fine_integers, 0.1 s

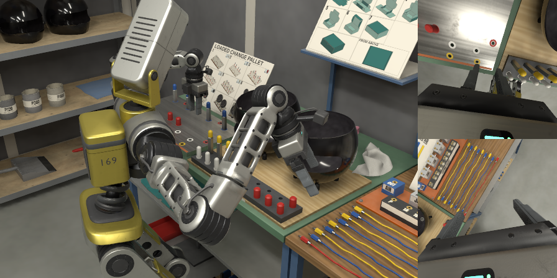R 338 -475 365, 43 -25 -87, -50 -86 0, 110. L 330 372 172, 0 0 -100, 29 -96 0, 35. Base. Camera -184 -1278 954, 29 84 -47, 94 -33 -2
33755,-47498,36508,28116,-7595,7500,11000,33002,37246,17212,-31029,-4611,-20,3541,0,0,0

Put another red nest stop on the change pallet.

33759,-47502,36490,28123,-7595,7498,11000,33832,31841,17106,-31108,-4631,-58,3541,-3,-1,-5
